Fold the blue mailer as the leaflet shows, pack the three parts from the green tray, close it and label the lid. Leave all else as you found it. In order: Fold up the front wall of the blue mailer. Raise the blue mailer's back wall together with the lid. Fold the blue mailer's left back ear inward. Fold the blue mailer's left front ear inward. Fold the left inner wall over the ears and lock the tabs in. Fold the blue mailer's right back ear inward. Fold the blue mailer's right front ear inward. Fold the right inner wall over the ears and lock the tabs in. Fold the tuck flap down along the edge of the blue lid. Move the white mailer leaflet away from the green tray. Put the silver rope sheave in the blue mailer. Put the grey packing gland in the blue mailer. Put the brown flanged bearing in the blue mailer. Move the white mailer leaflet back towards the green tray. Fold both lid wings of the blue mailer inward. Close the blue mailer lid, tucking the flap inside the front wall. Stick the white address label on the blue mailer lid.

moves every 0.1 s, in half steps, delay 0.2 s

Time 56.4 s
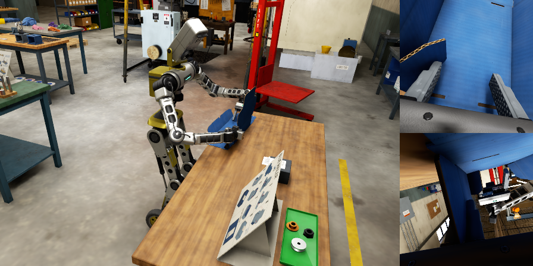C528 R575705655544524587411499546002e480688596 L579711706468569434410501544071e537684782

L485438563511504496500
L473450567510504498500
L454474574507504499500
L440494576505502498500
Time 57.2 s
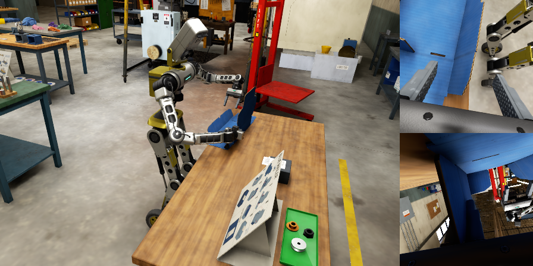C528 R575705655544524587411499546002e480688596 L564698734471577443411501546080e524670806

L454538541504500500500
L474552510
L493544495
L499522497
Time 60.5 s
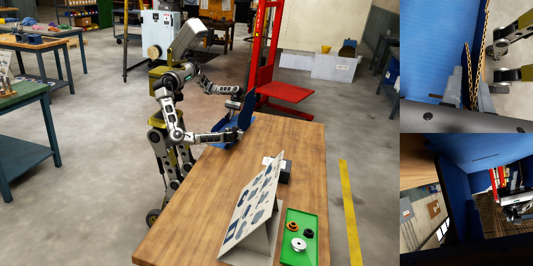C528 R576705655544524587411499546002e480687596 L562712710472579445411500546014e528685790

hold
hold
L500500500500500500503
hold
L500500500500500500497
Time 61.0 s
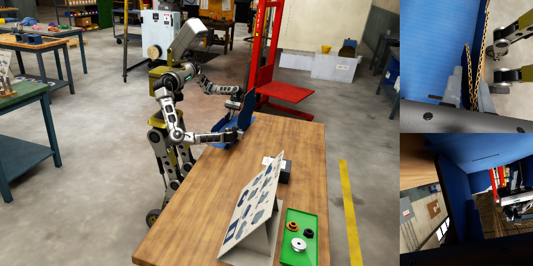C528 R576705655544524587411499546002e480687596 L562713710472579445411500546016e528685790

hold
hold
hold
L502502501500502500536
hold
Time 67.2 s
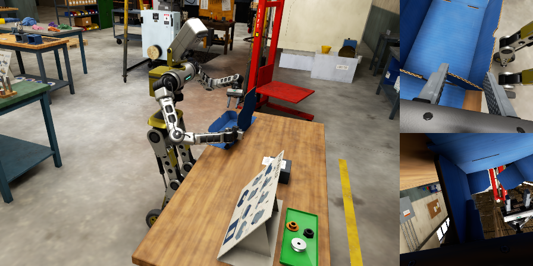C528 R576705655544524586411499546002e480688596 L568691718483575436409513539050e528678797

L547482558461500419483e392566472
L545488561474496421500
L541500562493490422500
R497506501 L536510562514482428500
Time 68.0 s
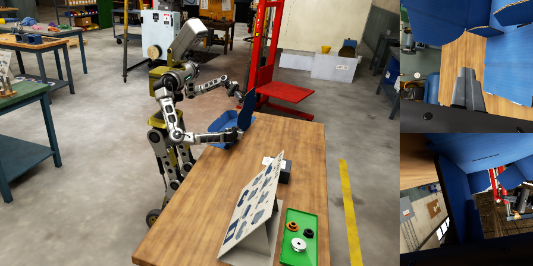C528 R575705655544523587411499546002e480688596 L586686743555540426473592530000e491695790

R499488493510500493500 L509552548570480461500e445504465
R498490495510500493500 L502570536577496475500e457474523
R497492497507500494500 L491588525585512491500e481442579
R498496499 L487586514578518502500e503440582
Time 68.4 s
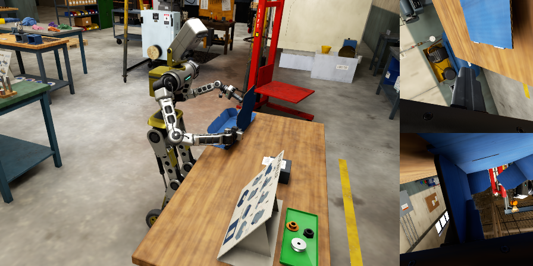C528 R575703654545517588411499546002e479689597 L590695756584539462496574567000e476698781

R500498500503500499500 L490564509557516504500e512462551
L493538506536510503500e511482525
L497516503e505492509
Le501498503
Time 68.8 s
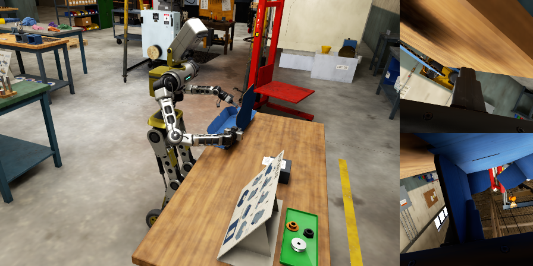C528 R574702653545513588411499545002e478690598 L588712760582553479507528596000e474687796

L500500500
hold
L500500496
L500500485502500501500
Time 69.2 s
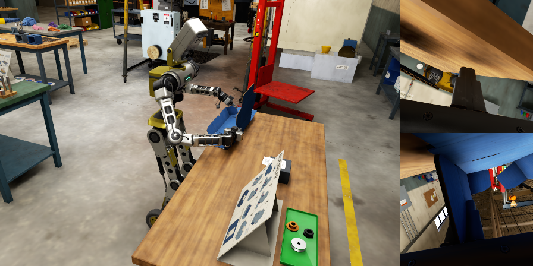C528 R574702653545513588411499545002e478690598 L587714760582555481508522597000e475686797

L501502468503502499500
L499506452503502499500
R502502501 L499506447503502499500
R502502501498500499500 L501504452501500498500
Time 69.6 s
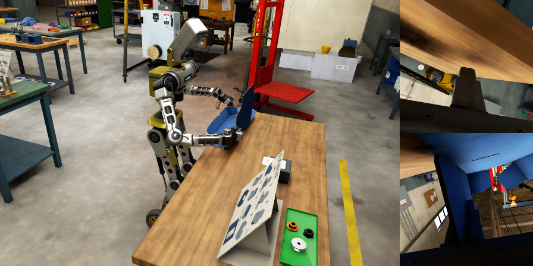C528 R574702653545513588411499545002e478690598 L587714755582555481509520597000e476688795

R503504503496500500500 L504498467493498495500e497526462
R502510505492500503500 L507492484485494494500e490518467
R502512505489500504500 L509484495475490491500
R502512505489500504500 L507474499465488489500
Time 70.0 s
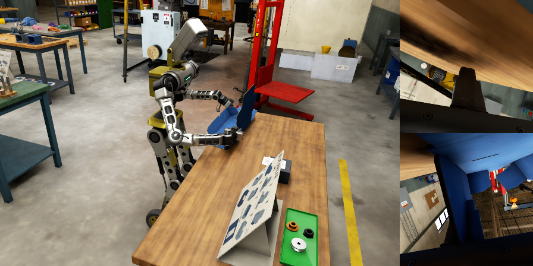C528 R575703654545516588411499546002e478690597 L588714746583552480509523597000e477695787

R500512504489498504500 L500466496455486489530
R500510504492498503500 L492456488446484489500
R499508502495498502500 L488454482439486489540
L485462474435490489536e464500469
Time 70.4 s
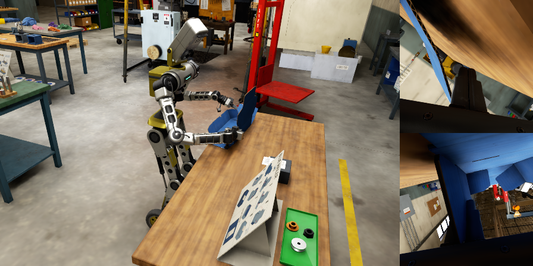C528 R576704655545522586411499546002e480688596 L588708745589539476502550587015e472696781

R499508502 L484470467434496491500e469496480
L480482461436502496500
L481492454439508499521
L481498450442514503500
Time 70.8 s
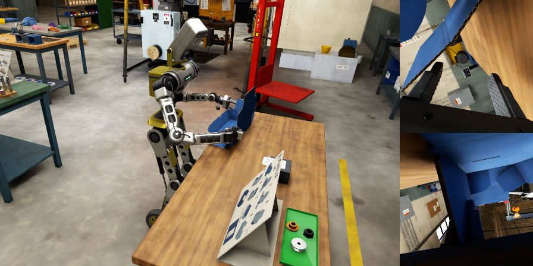C528 R576705655544523587411499546002e480688596 L585700739593518467502585552065e465696775

L483500449448518508500
L486502448457520509500
L494502454466518507497
L510502463478512506500
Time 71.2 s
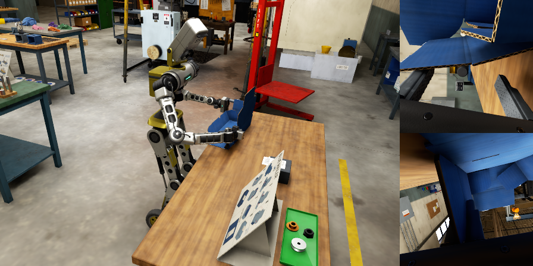C528 R576705655544524587411499545002e480688596 L581700728588504452502599512086e467692784

L522502470489508504500
L529502474497504501500
L534502478
L533502480
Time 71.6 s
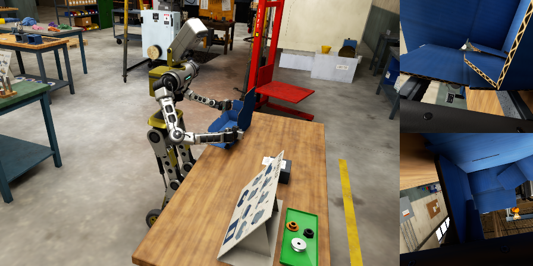C528 R576705655544524587411499546002e480688596 L583700720583499445499600497083e477692790

L528502482500502500500
L522502486
L514500493
L506500496
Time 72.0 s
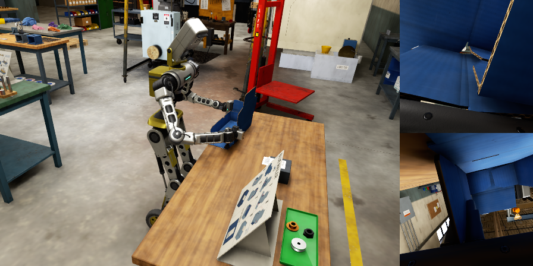C528 R576705655545524586411499547003e480688596 L590700716583499444499600496083e484697785

hold
hold
L500498496506500496497
L500498491511502494500
L498494484519504491500
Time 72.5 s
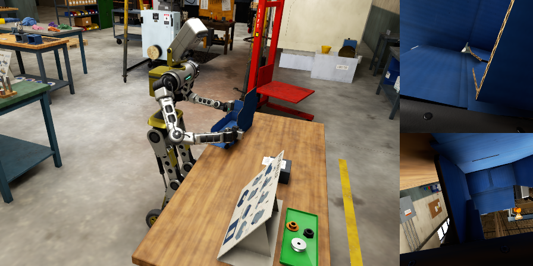C528 R576705655545524586412499547003e480688596 L591700715583499444499600497083e484697785

L494492478526504485500
L493494477532504481500
L492500474538506479496e495510481
L490504474544504476500e490512474
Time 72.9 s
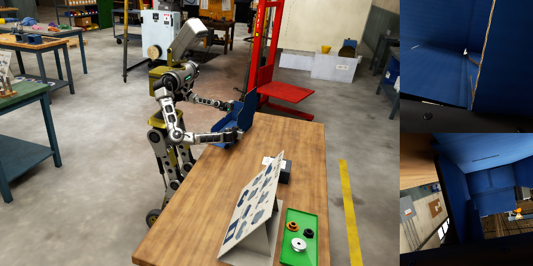C528 R576705654546524586412500547003e480688596 L590699713581501442506599510080e484698783

L488508473549502473500e485514469
L488512473552500472500
L488514473552500472492
L490518474550500476500
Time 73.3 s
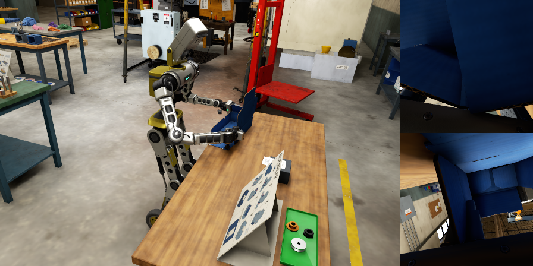C528 R576705653546525585412501547002e480687595 L588699709579506439524589540076e484699782

L491524476547500477500
L492528479543500482500
L493532482541500487489
L495532487536500492500
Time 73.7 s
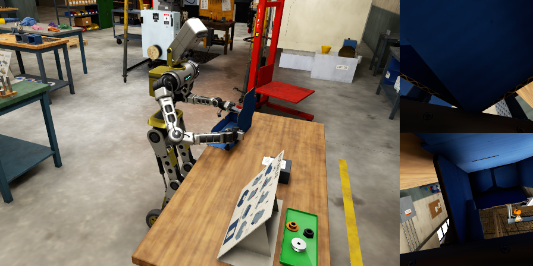C528 R576705652546525585412501547002e480687595 L586699707579513440541562567068e484699781

L503520497535502496483
L504520502534504502500e530496516
L496518498534508506500e539492521
L496520500535508511500e547490523
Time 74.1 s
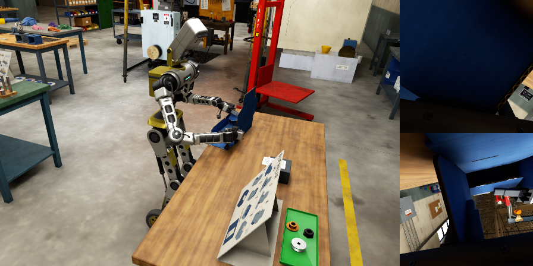C528 R576705653546525585412501547003e479687595 L585704706578526443546537581042e486700781

L497522503534506513500e558484528
L500520504528504510500e551484523
L500514504521504507500e532492512
L501510503e515498505
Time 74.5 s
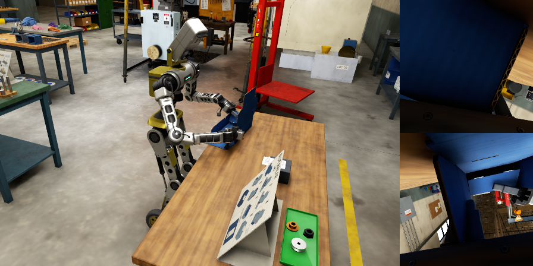C528 R576705653546525585412501547003e480687595 L584707706574543448549519585040e496697787

hold
hold
L503508503507500505490
L505510504510500511490
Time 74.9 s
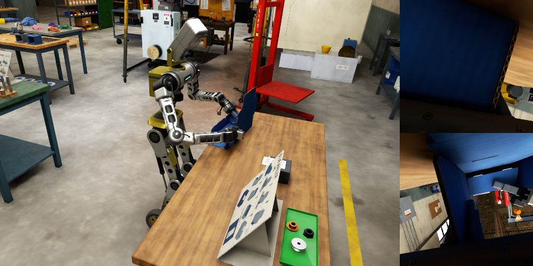C528 R576705654546525585412501547003e480687595 L584708707572549451550512586040e500696788

L504510502516502518488
L506512501524502524500
L506512496525502527500
L511512496526502529519e571500463
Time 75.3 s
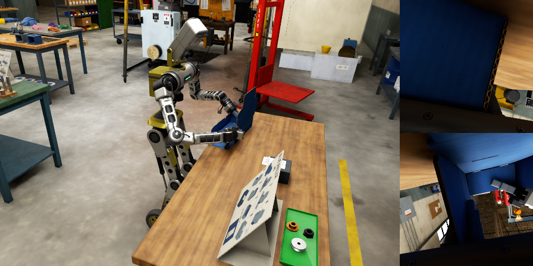C528 R576705654546525585412501547003e480687595 L585709708568558456549509587024e506695788

L514512493525502533500e575500450
L518508488522502534500e577496444
L516508488521502531500
L514510489519500526500e562482459
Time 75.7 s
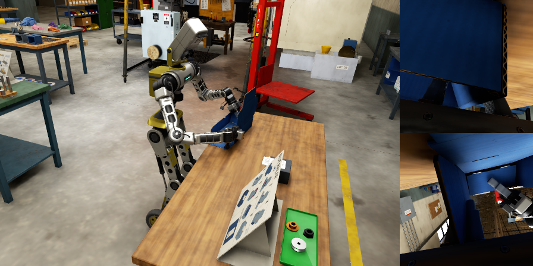C528 R576705654546525586412500547003e480687595 L587710707553579468549502587043e522695781

L509516491513500519500e543482477
L506522496508500512500e523488493
L504520500503500508500
L504514502
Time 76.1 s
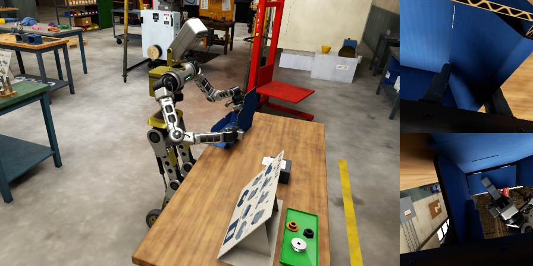C528 R576705654545525586412500547003e480687596 L590713704535592480549500587043e536691771

L504506502502500501500
L507502505502500501490
L508496508499500497500
L507492510498500495490
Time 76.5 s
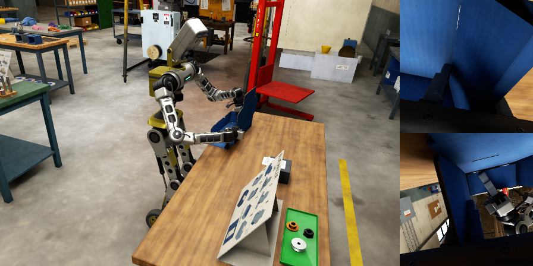C528 R576705655545525586411500546002e480688596 L590716705532593482549500587041e537691771

L507492510496500494500
L507494510497500492490
L508494508496500489490
L505494504494502489490
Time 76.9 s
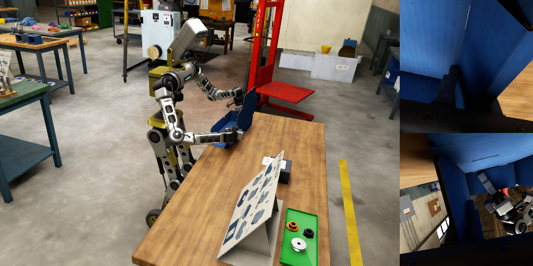C528 R576705655545523586411500546003e480688596 L591715706533592480549501587025e536691773

L505494502496502489491
L504496500497502492492
L503496499497502492493
L502496496496502494495
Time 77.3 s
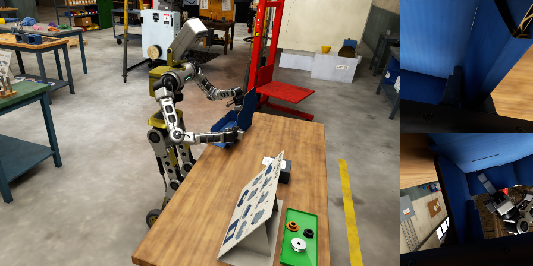C528 R576704655545523586411499546003e480688596 L592714708536591480548500588012e535690775

L500496496493502495495
L500496496493502495500
hold
hold
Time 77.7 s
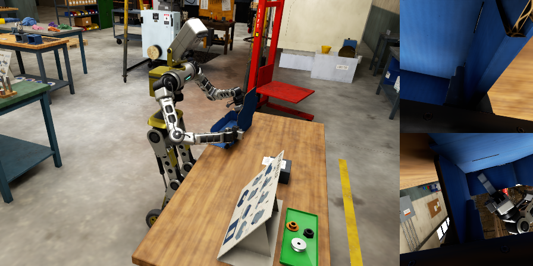C528 R576704655545523586411499546003e480688596 L592714708537591480548499588009e535690775

hold
L502502495493502495508
L502510495
L502518496
L502524496495502496510
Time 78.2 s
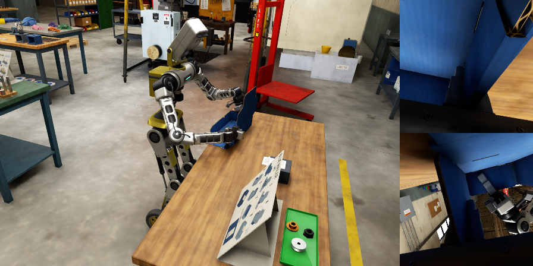C528 R576705655545524586411499546003e480688596 L592714707537591480549499587009e535690775

L502530496497502497504
L503538499
L502540501
L503542499
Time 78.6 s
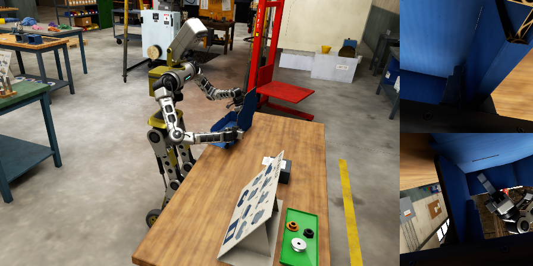C528 R576705655545525586411500547003e480687596 L592715707537590478550501587014e534691775

hold
L504540500
hold
hold
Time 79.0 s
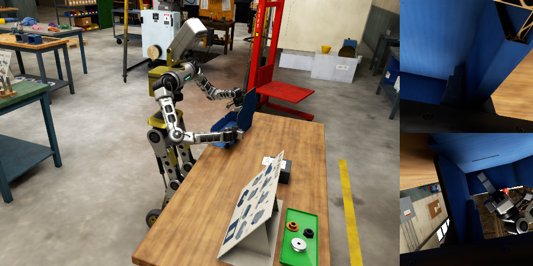C528 R576705655545525586412500547003e480687596 L592716707536591479550501587013e535690775

hold
hold
hold
L504532500
R499506497502498501538 L504526500
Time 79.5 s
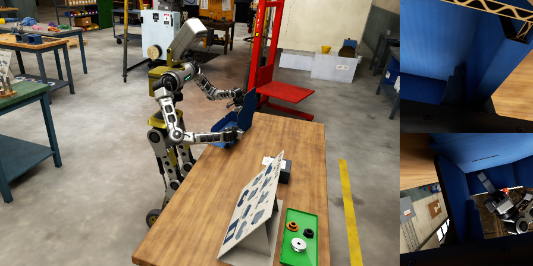C528 R576705655545525586412500547003e480688596 L592716707536591479550500587013e535691775

L504514502495498491500
R499504497 L504502502e483506508
R495494487 L503496503
R483488469 L501494503496500494487
